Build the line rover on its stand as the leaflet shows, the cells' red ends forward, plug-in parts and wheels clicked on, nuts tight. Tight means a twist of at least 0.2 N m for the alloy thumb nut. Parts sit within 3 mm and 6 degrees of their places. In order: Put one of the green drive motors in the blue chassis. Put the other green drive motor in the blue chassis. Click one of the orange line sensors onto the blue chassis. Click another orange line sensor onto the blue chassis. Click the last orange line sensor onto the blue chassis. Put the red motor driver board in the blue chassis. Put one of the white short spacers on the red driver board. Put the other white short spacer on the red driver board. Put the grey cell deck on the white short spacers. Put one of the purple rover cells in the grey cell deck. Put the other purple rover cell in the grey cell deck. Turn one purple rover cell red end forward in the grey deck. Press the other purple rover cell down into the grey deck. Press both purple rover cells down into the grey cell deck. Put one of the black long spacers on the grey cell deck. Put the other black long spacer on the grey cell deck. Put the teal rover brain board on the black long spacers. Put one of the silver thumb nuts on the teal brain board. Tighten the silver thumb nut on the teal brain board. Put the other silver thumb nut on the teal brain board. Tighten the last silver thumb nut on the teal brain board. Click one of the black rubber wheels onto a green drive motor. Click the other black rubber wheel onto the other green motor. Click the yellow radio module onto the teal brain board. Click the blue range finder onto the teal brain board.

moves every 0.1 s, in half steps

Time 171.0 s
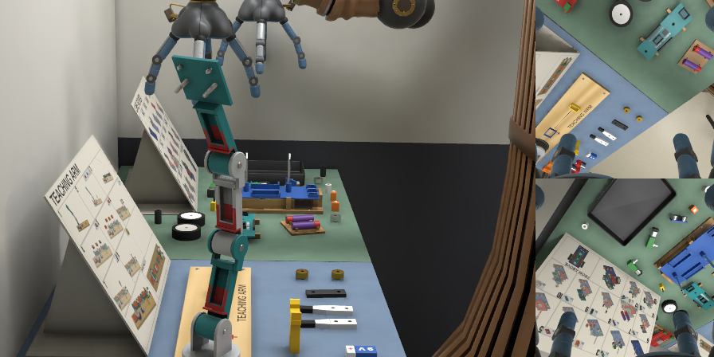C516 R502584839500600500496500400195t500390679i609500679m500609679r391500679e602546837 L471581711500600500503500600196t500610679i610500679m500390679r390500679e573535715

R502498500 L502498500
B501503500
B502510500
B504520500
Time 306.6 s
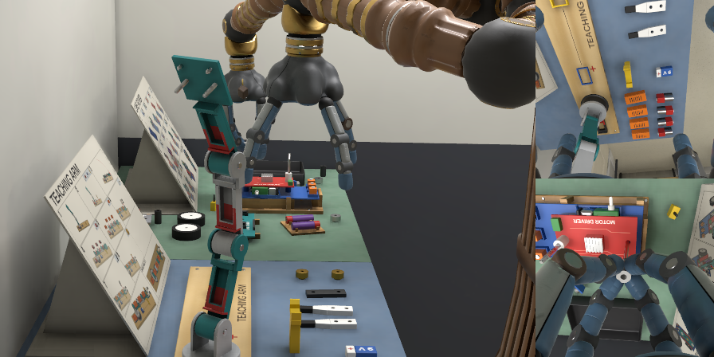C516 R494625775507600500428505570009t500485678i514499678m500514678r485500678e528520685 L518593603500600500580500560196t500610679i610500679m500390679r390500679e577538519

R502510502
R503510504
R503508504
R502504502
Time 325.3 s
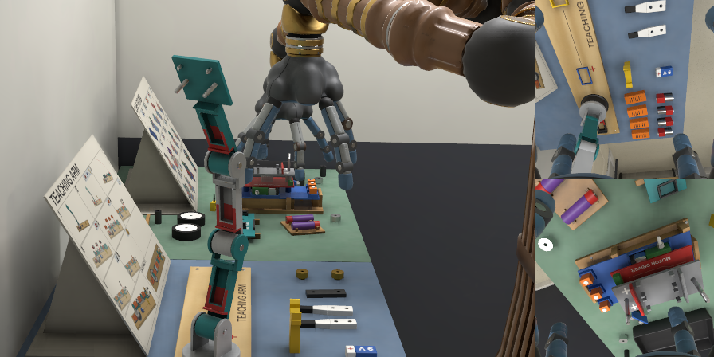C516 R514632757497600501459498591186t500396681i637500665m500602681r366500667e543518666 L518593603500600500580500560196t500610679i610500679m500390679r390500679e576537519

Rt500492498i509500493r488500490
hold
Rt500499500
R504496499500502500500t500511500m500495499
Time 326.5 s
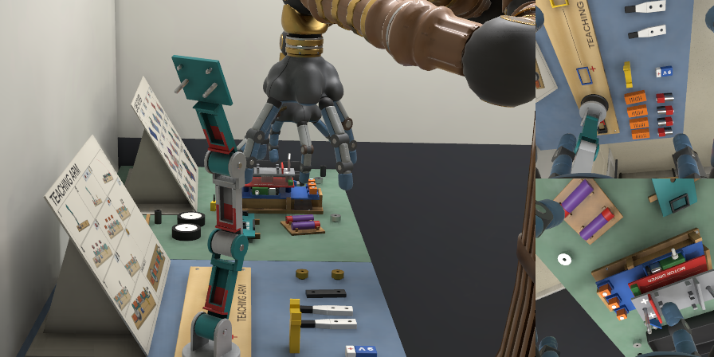C516 R519632748496600501464498593150t500412679i645500659m500581679r354500657e551516659 L518593603500600500580500560196t500610679i610500679m500390679r390500679e576537519

R514508479t500508500m500488500
R516508478498502502500t500508500m500488500e520496486
R516508478498504502500t500508500m500488500e520494486
R514508479t500508500m500488500e520498486
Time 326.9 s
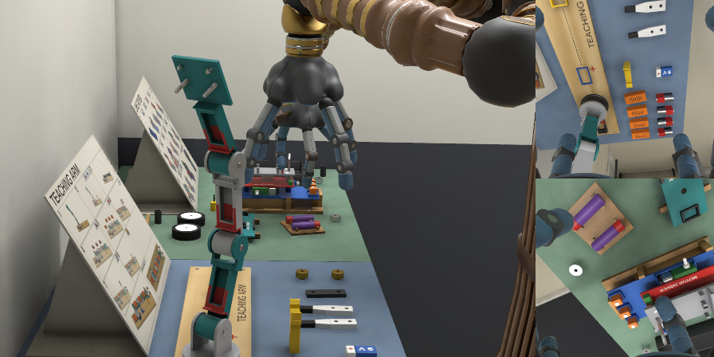C516 R521634743494600501466498594125t500422679i645500659m500567679r354500657e555516655 L518593603500600500580500560196t500610679i610500679m500390679r390500679e576537519

R514508481500502500500t500509500m500488500
R514510481500504500500t500509500m500488500
R514510479t500511500m500488500
R514510479498504502500t500512500m500488500
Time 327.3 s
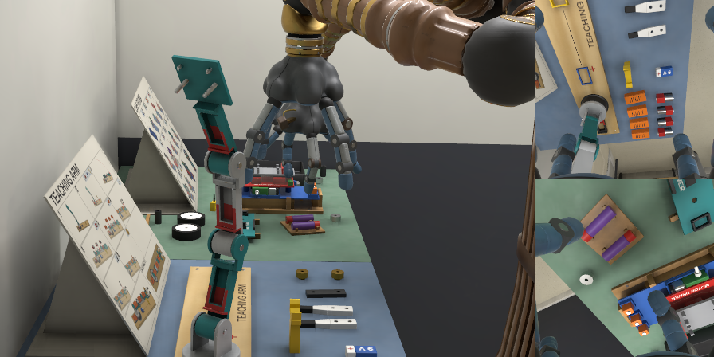C516 R524636738494600501469497595100t500433679i645500659m500553679r354500657e560516652 L518593603500600500580500560196t500610679i610500679m500390679r390500679e576537519

R514510479t500512500m500488500
R514512479500502500500t500513500m500488500
R514512481500502500500t500513500m500487500
R513512481498504502500t500513500m500487500
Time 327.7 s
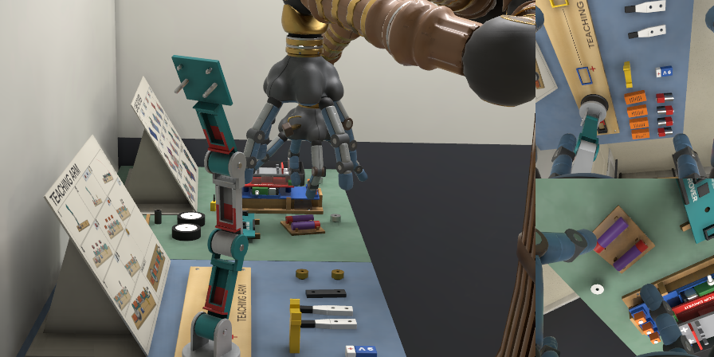C516 R527639733494600501471497596069t500450679i645500659m500538679r354500657e565517649 L518593603500600500580500560196t500610679i610500679m500390679r390500679e576537519

R513514481t500513500m500487500
R511516484t500513500m500488500
R508518488500502500500t500513499m500494499
R507516494t500513499m500495499
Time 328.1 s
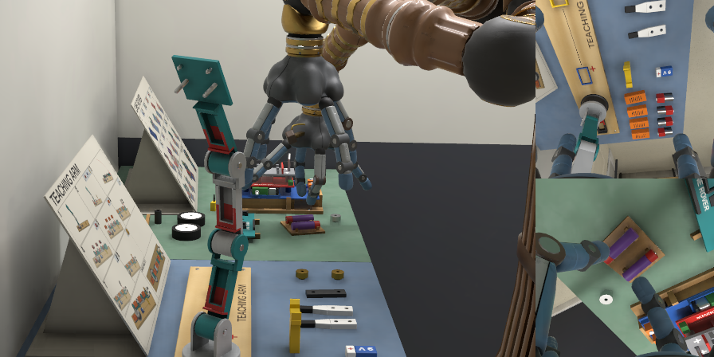C516 R528642729493600501473497596038t500466679i645500659m500525679r354500657e568519646 L518593603500600500580500560196t500610679i610500679m500390679r390500679e576537519

R504508499t500505500m500497499
Rt500502498i499500500m500492497r502500502
Rt500502500i501500499m500499500r499500500
Rt500504501m500501501
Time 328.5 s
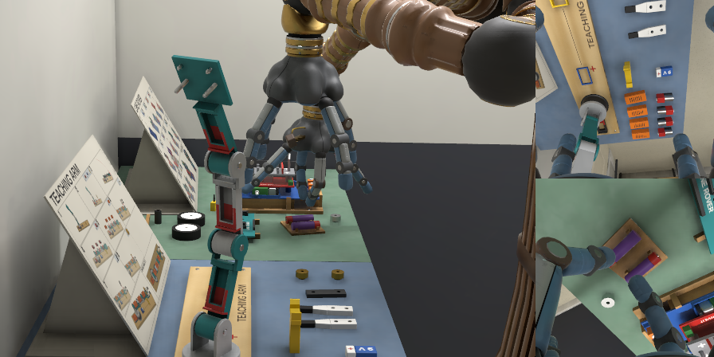C516 R529643728493600501473497596026t500473678i642500661m500519677r355500658e568520646 L518593603500600500580500560196t500610679i610500679m500390679r390500679e576537519

Rt500503501
R502502502t500500499m500501500r501500500
R502514502t500502500i503500497m500501500e495510503
R503530504e490522502
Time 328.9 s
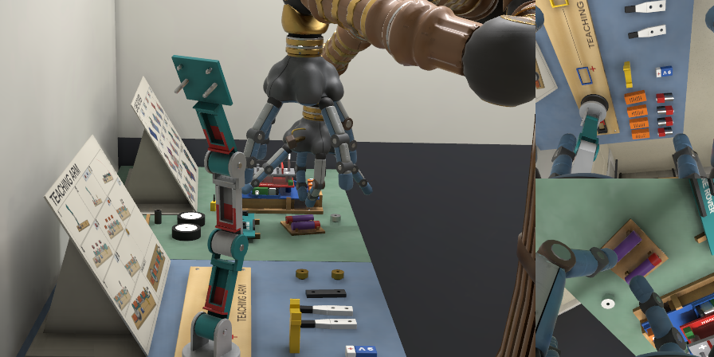C516 R529645728493600501473497596026t500475678i644500660m500522678r355500658e568521646 L518593603500600500580500560196t500610679i610500679m500390679r390500679e576537519

R501542504e488534502
R502548502r499500500
R502542502r500500501
R502532500i504500496r500500501
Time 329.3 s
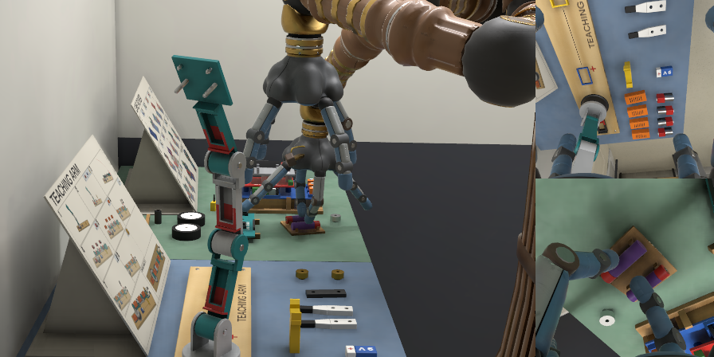C516 R528655729493600501473497596025t500477679i643500660m500522679r353500657e566529647 L518593603500600500580500560196t500610679i610500679m500390679r390500679e576537519

R504526501
R502522502
R500512502
hold
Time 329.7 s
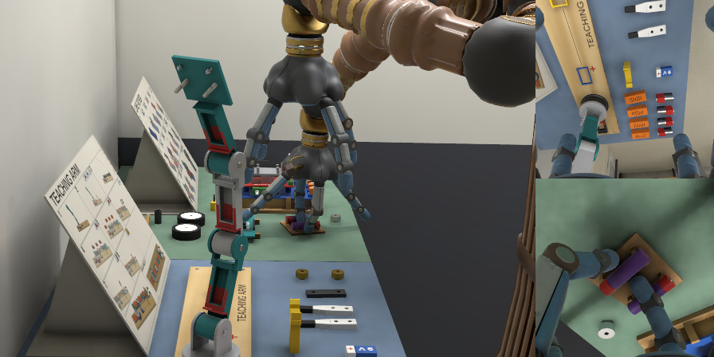C516 R528659729493600501473497596024t500477679i643500660m500522678r355500659e565533647 L518593603500600500580500560196t500610679i610500679m500390679r390500679e576537519

Rt500503500i503500498m500499501
Rt500506500m500496501
hold
Rt500501500m500494500
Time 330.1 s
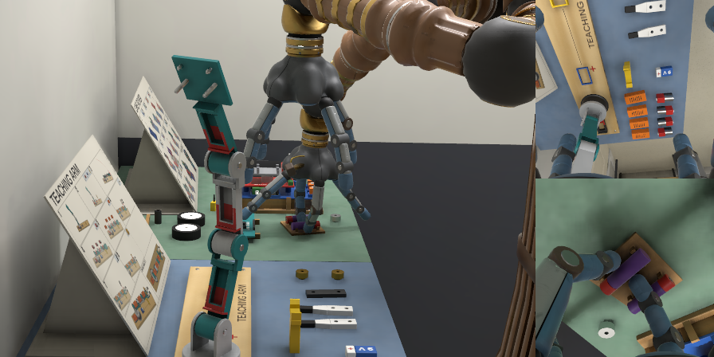C516 R529659728493600501473497596019t500480680i645500658m500520679r355500659e566533647 L518593603500600500580500560196t500610679i610500679m500390679r390500679e576537519

Rt500500499m500494500
Rm500494500
Rt500505498i500500501m500497498
Rt500510496i496500504m500494495r501500501
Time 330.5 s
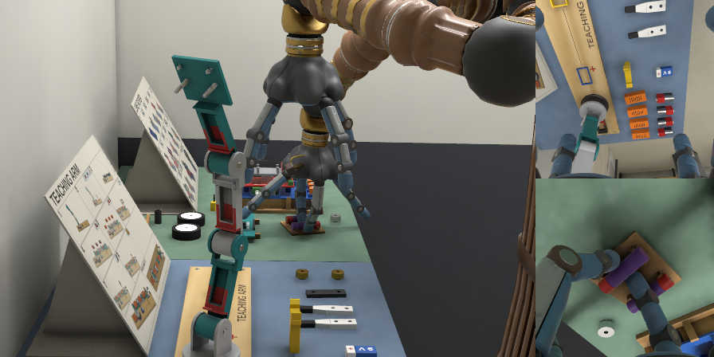C516 R528659729493600501473497596016t500479680i646500657m500515680r355500659e566533647 L518593603500600500580500560196t500610679i610500679m500390679r390500679e576537519

Rt500512494i493500506m500489492r506500505
Ri491500508r509500508
Ri492500507r509500507
Ri492500506r508500506
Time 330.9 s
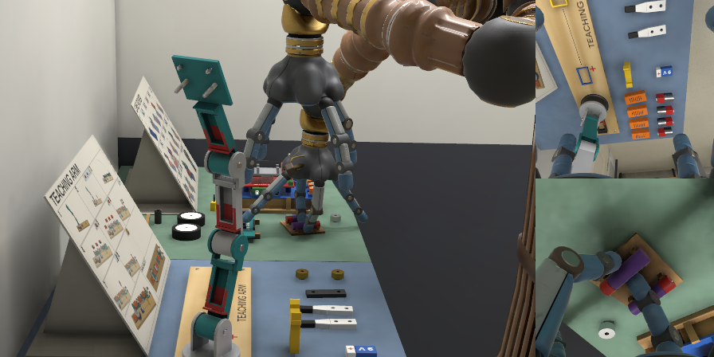C516 R529659728493600500473498596015t500481679i638500665m500516678r364500666e565533647 L518593603500600500580500560196t500610679i610500679m500390679r390500679e576537519

Ri492500506r506500504
Rr503500502
hold
R503498504
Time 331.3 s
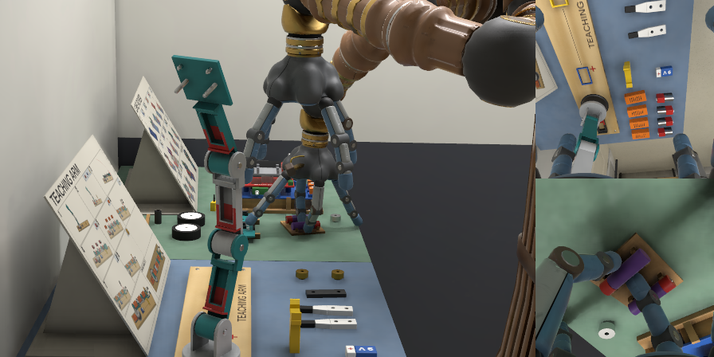C516 R529659728493600500473498596015t500481679i630500671m500516678r373500673e565533647 L518593603500600500580500560196t500610679i610500679m500390679r390500679e576537519

R503482504
R501462504
R496446513500502502500e497452505
R491438526500504500500
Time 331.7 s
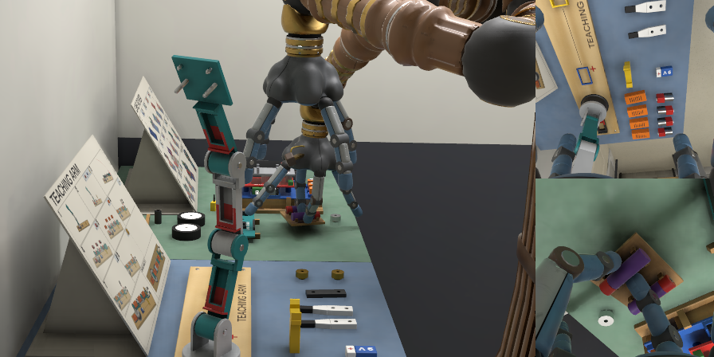C516 R528652730492600501474497596015t500481680i630500671m500516678r373500673e565527647 L518593603500600500580500560196t500610679i610500679m500390679r390500679e576537519

R478436551500508500500
R466440576500512500500
R461444591500514498500
R458446596500514498500e424476560
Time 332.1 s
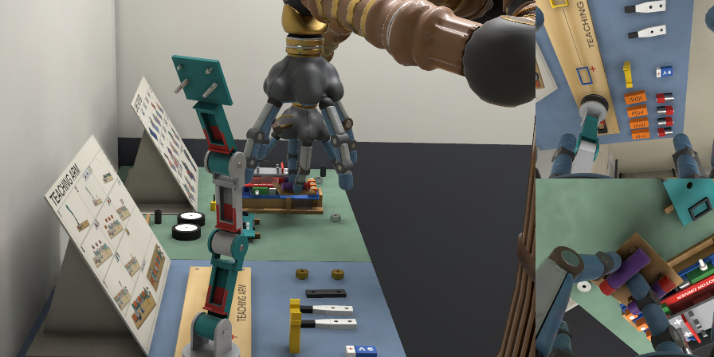C516 R522639744493600501482498598015t500481680i630500671m500516678r373500673e553520656 L518593603500600500580500560196t500610679i610500679m500390679r390500679e576537519

R458448596500514500500e429476563
R460450596500514500500e432480569
R460456596500514500500e436486568
R461464591502514500500e444494566
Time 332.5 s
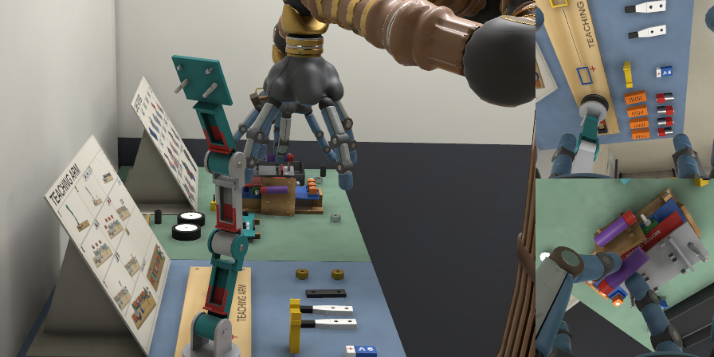C516 R512628766494600501492498600012t500482679i630500671m500514677r373500673e538515673 L518593603500600500580500560196t500610679i610500679m500390679r390500679e577537519

R469486578502512500500e453506559
R477510558500508502500
R486526533500504502500
R497532515
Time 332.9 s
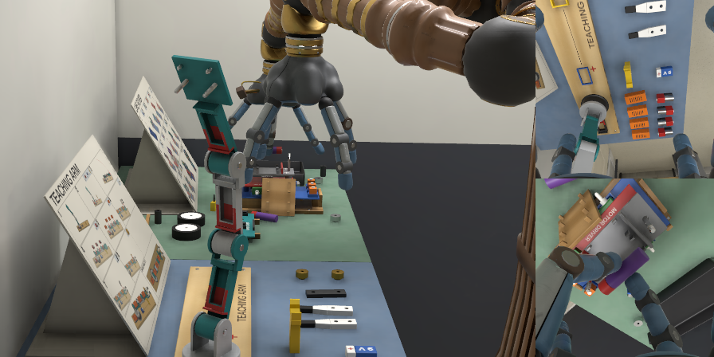C516 R507629779494600502499498600012t500482679i630500671m500514677r373500673e529518684 L518593604500600500580500560196t500610679i610500679m500390679r390500679e577537519

R501520504
R502506502
hold
R502500502
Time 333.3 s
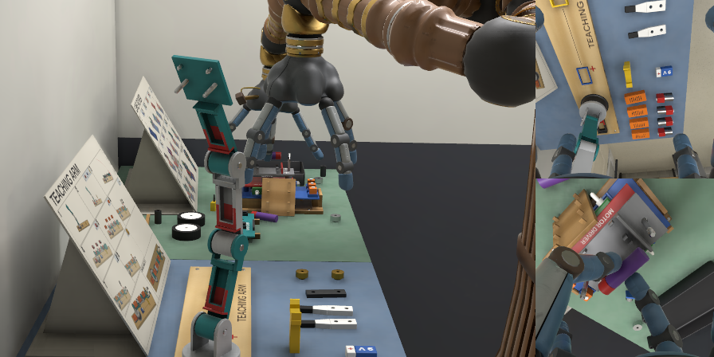C516 R507632779494600502499498600012t500482679i630500671m500514677r373500673e528520684 L518593603500600500580500560196t500610679i610500679m500390679r390500679e577537519

hold
R500502502500502502500
R501504504
R503506504
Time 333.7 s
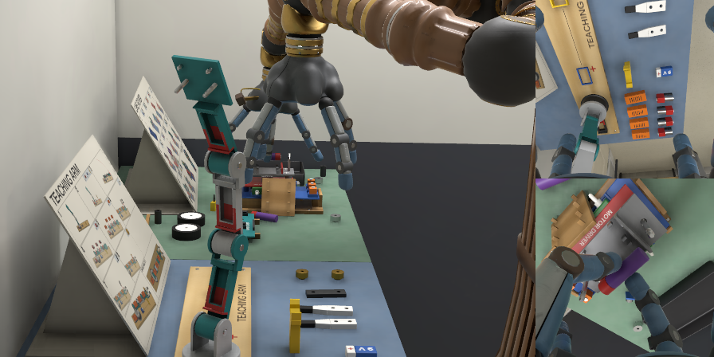C516 R507632779493600502500498600012t500482679i630500671m500514677r373500673e528521684 L518593603500600500580500560196t500610679i610500679m500390679r390500679e577537519

R503506504
R503506504
R502506502
R502508502
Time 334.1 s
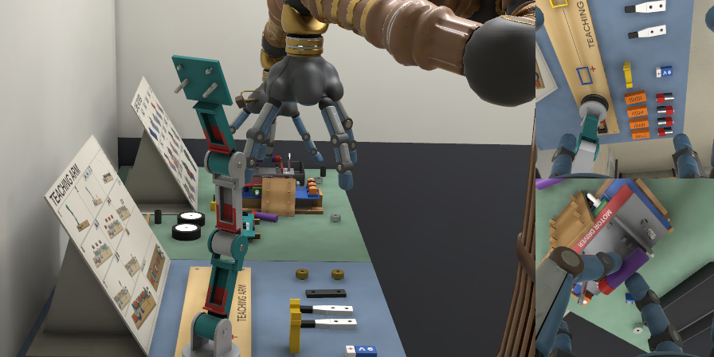C516 R507634779493600502500498600012t500482679i630500671m500514677r373500673e528522684 L518593603500600500580500560196t500610679i610500679m500390679r390500679e577537519

R502508502
R502508502
R502506502
hold
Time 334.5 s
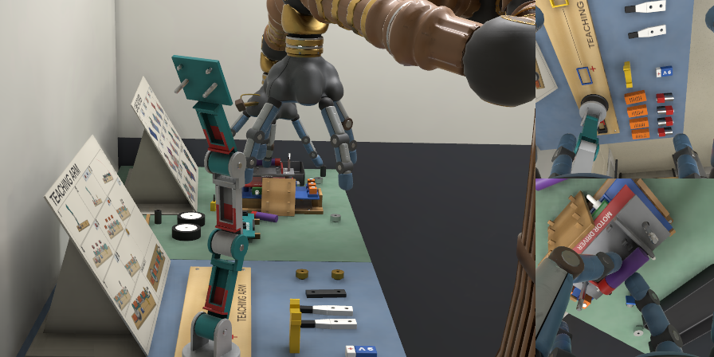C516 R507636779493600502500497600012t500482679i630500671m500514677r373500673e528523684 L518593603500600500580500560196t500610679i610500679m500390679r390500679e577537519

R503500504
hold
hold
R502502502
hold
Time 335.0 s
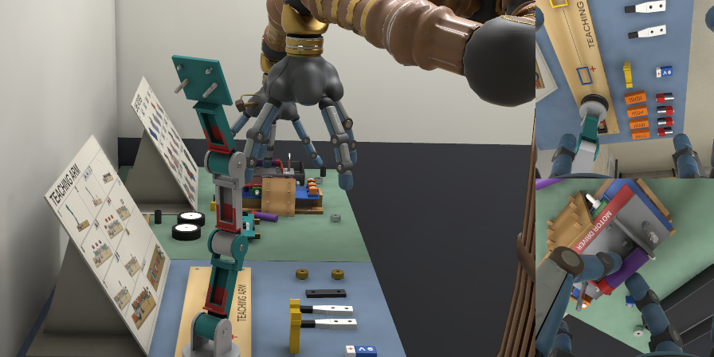C516 R507636779493600502500497600012t500482679i630500671m500514677r373500673e528524684 L518593603500600500580500560196t500610679i610500679m500390679r390500679e577537519

hold
R500500502t500507497i499500500m500492496r498500499
Rt500502499i499500500m500497499r499500500
Rt500499500i501500500m500501500
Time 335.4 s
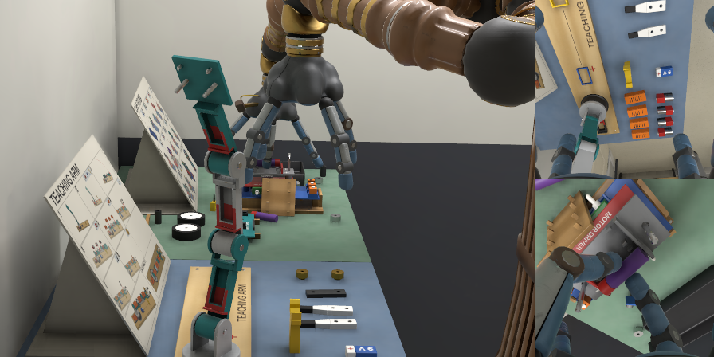C516 R506636779493600503500497600013t500482679i628500671m500514678r372500672e528524684 L518593603500600500580500560196t500610679i610500679m500390679r390500679e577537519

R502502502t500499500m500501500
Rt500498499m500502499
R502500502t500497500m500502500
Rt500494500i502500499m500507500r496500498
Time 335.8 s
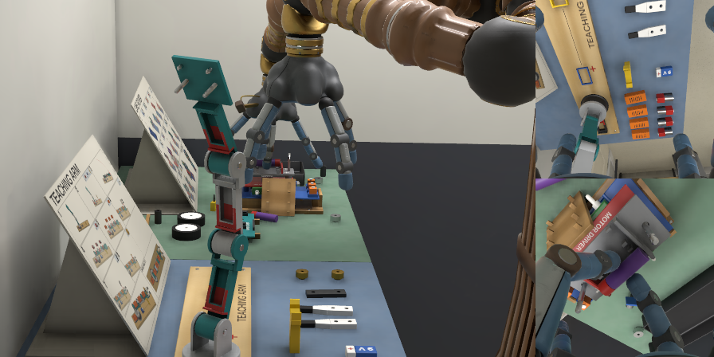C516 R507636779493600502500497600018t500479679i630500670m500517677r374500673e528524684 L518593603500600500580500560196t500610679i610500679m500390679r390500679e577537519

Rt500493500i509500493m500511501r489500492
Ri512500491
Ri506500495m500506501r489500492
Ri505500496m500503501r490500491
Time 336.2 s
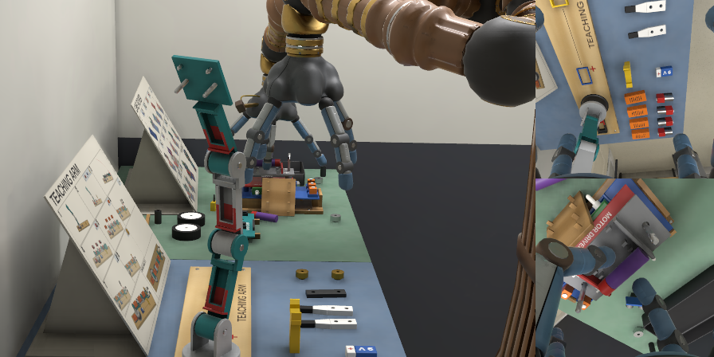C516 R507636779493600502500497600035t500472679i639500664m500527678r363500665e528524684 L518593603500600500580500560196t500610679i610500679m500390679r390500679e577537519

Ri506500494r492500493
Ri507500494
Rr495500496
hold
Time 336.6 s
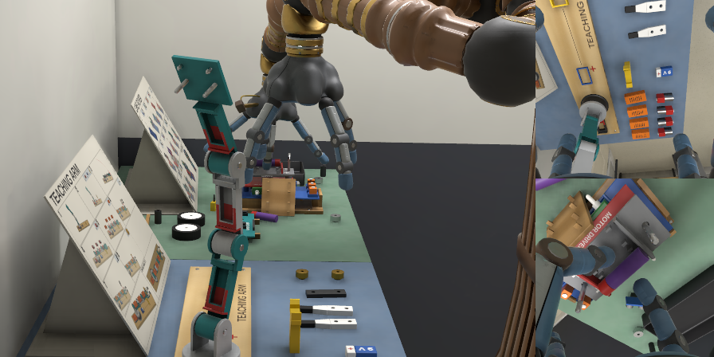C516 R507636779493600502500497600036t500472679i646500658m500528679r359500662e528524684 L518593603500600500580500560196t500610679i610500679m500390679r390500679e577537519

R502496502r495500496
R502484502e502484500
R504470499500498500500
R505464487506488499500
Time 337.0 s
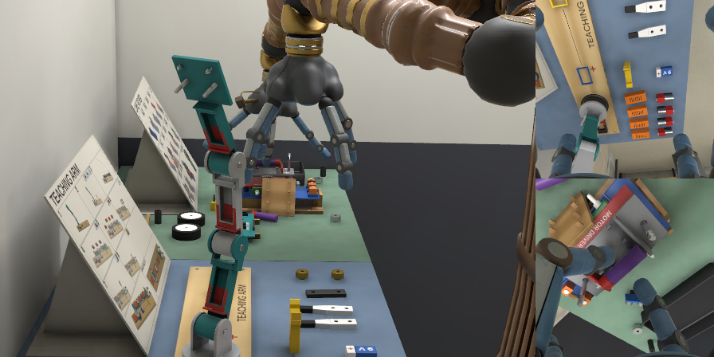C516 R507633779493600503499497600036t500472679i646500657m500528679r356500659e528521684 L518593603500600500580500560196t500610679i610500679m500390679r390500679e577537519

R508468470512474498500r498500498
R510470451519458494500
R514472438524448489500e585510403
R514478436524448487500e588512411
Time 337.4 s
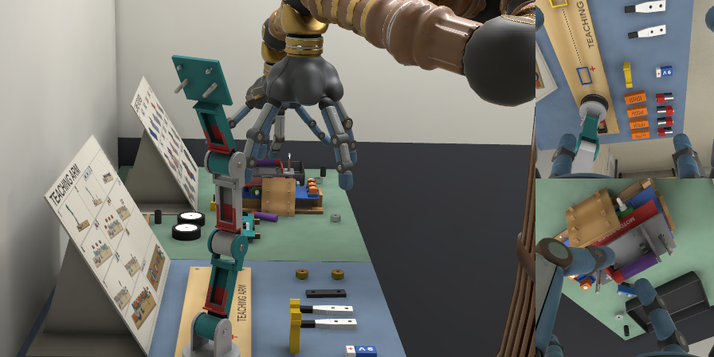C516 R508626769495599514469485594036t500472679i646500657m500528679r356500659e542520667 L518593603500600500580500560196t500610679i610500679m500390679r390500679e577537519

R511486445522454487500e583520424
R509498462516466491500
R506506478509480492500
R503506493503492495500
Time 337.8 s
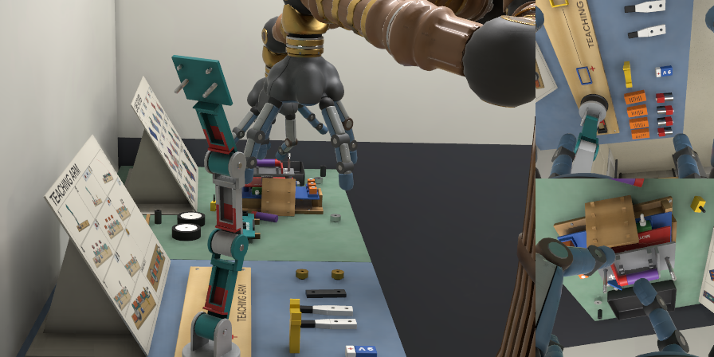C516 R510625760498597525444478580036t500472679i646500657m500528679r356500660e555524654 L518593603500600500580500560196t500610679i610500679m500390679r390500679e576537519

hold
R502500502
hold
hold
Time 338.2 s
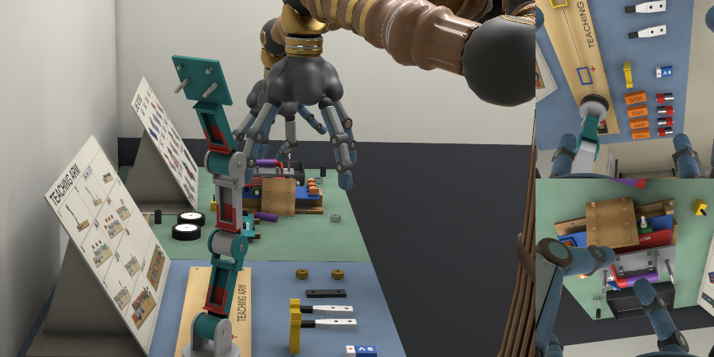C516 R510625760498597526444478580036t500472679i646500657m500528679r356500660e556525654 L518593603500600500580500560196t500610679i610500679m500390679r390500679e576537519

hold
Rt500496502i498500502m500504502r499500499
Rt500476507i490500508m500524507r507500506
Rt500452507i477500515m500553506r519500512
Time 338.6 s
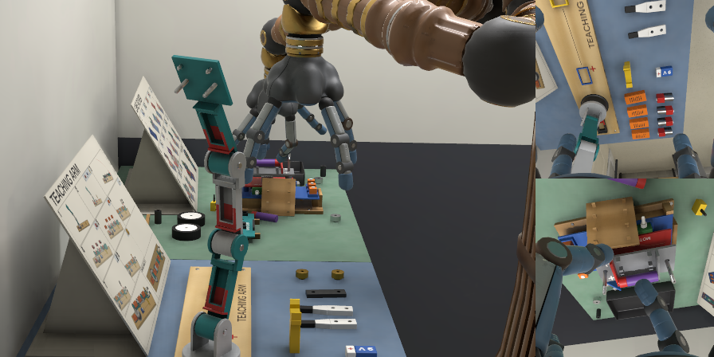C516 R510625760498597526444478580050t500465682i643500660m500534682r358500661e556525654 L518593603500600500580500560196t500610679i610500679m500390679r390500679e576537519

Rt500433500i469500518m500567500r528500516
Rt500449495i474500513m500559493r525500512
Rt500466492r516500507
Rt500485495
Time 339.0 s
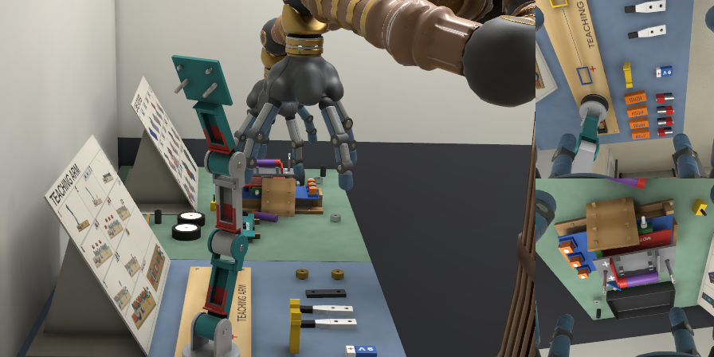C516 R510625760498597526444478580188t500397681i612500678m500605681r387500677e556525654 L518593603500600500580500560196t500610679i610500679m500390679r390500679e576537519

hold
hold
R505506493502498500500t500505500i497500500m500498500r503500500
R505512485506496499500t500515500i491500500m500492500r508500500
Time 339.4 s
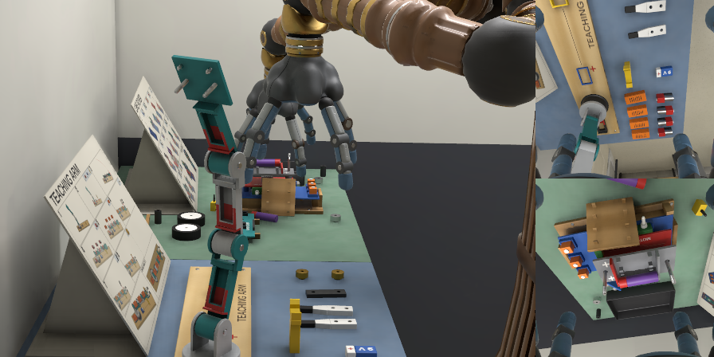C516 R510626759498597526443478579195t500391679i609500679m500609679r391500679e557525653 L518593603500600500580500560196t500610679i610500679m500390679r390500679e576537519

R506514480506496499500t500513500i488500500m500488500r512500500
R506514480506496499500t500509500i488500500m500489500r511500500
R506516480507496496500t500505500i488500500m500489500r511500500
R506516480507496496500t500504500i488500500m500489500r511500500
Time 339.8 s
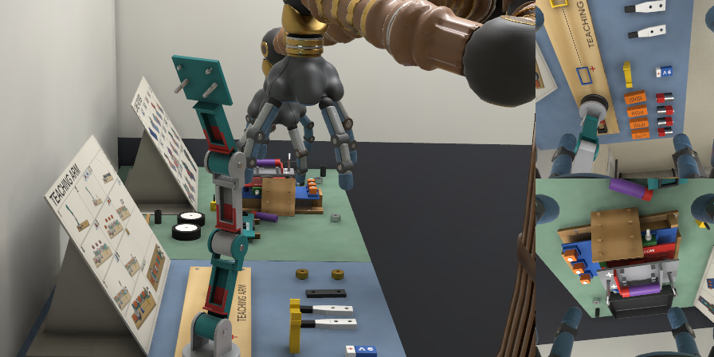C516 R511629754499595531440474576169t500406679i594500679m500595679r405500679e563530648 L518593603500600500580500560196t500610679i610500679m500390679r390500679e576537519

R504514481505496497500t500504500i488500500m500489500r511500500
R505514483505496497500t500505500i488500500m500489500r511500500e522514487
R507516482506496499500t500507500i488500500m500488500r511500500
R506516480506496499500t500508500i495500500m500489500r511500500
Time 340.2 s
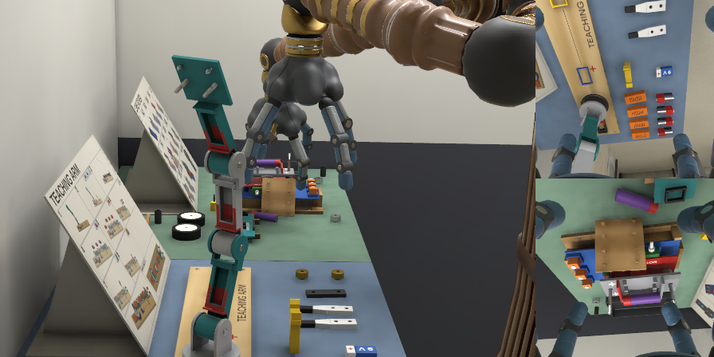C516 R512632750500593536437472573148t500412679i579500679m500581679r419500679e569534645 L518593603500600500580500560196t500610679i610500679m500390679r390500679e576537519

R506514480505496497500t500509500i495500500m500495500r505500500
R507516482507496496500t500509500i497500500m500497500r504500500
R505518483507496496500t500501500i499500500r501500500
R505518485505496497500t500499500i493500500m500492500r508500500
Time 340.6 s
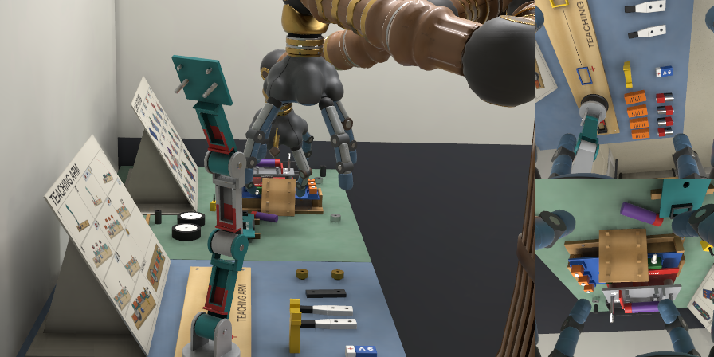C516 R512636746502591541434470569133t500422679i575500679m500575679r425500679e575539642 L518593603500600500580500560196t500610679i610500679m500390679r390500679e576537519

R506516489504498499500t500499500i499500500m500499500r501500500
R505516493504498499500t500505500
R504510497
R502502500t500501500i499500500m500499500r501500500
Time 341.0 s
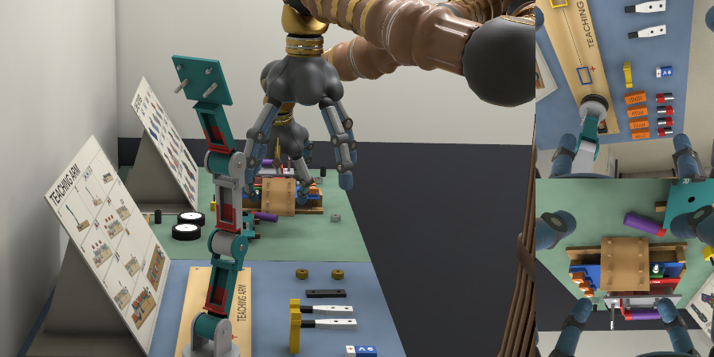C516 R513639743502590544433469567129t500424679i573500679m500573679r427500679e578543640 L518593603500600500580500560196t500610679i610500679m500390679r390500679e576537519

Rt500503500i493500500m500494500r507500500
Rt500502500i501500500m500501500r499500500
R503502504t500501500i503500500m500504500r496500500
R503514514i505500500m500505500e485504507
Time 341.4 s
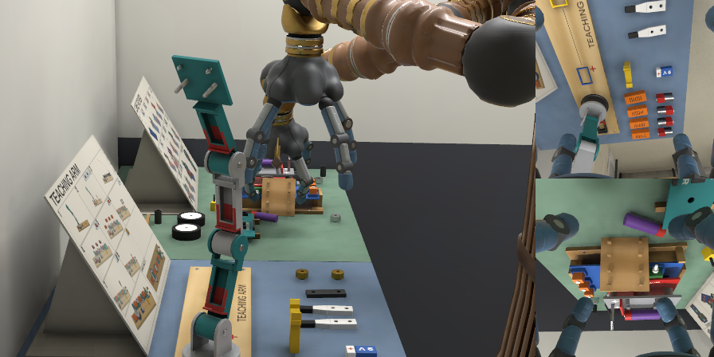C516 R513640743502590544433469567127t500426679i572500679m500573679r428500679e578543640 L518593603500600500580500560196t500610679i610500679m500390679r390500679e576537519

R503528526
R502534530
R502532530
R502524522
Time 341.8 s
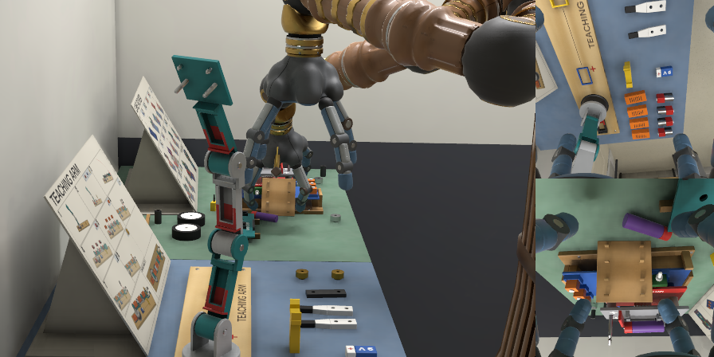C516 R513646749502590544433469567129t500426679i574500679m500575679r425500679e573547643 L518593603500600500580500560196t500610679i610500679m500390679r390500679e576537519

R503516516
R504512511
R504510511
R502506508
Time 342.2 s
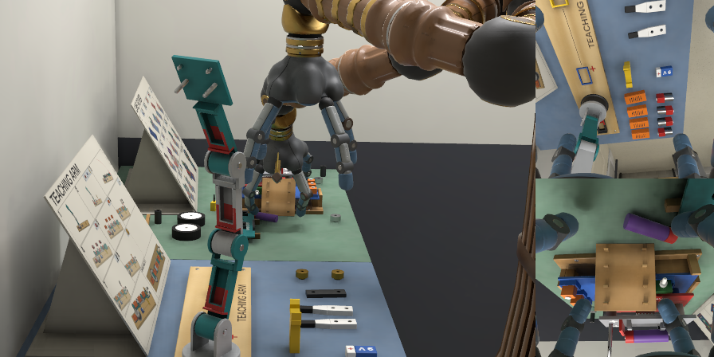C516 R513650752502590544433469567129t500426679i575500679m500575679r425500679e572550644 L518593603500600500580500560196t500610679i610500679m500390679r390500679e576537519

hold
hold
Rt500503500i497500500m500497500r503500500
Rt500508500i492500500m500492500r508500500
Rt500512500i488500500m500488500r512500500
